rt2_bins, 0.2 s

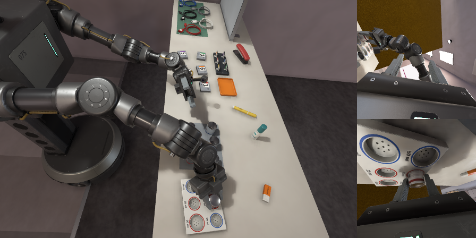R 798 -436 38, 36 -50 -79, 81 59 0, 41. L 693 -126 205, 8 -92 38, -43 31 85, 66. Camera 622 -526 644, 6 56 -83, 100 2 9

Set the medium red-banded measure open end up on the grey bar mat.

0 128 128 128 128 129 128 240 128 128 128 128 128 128 102
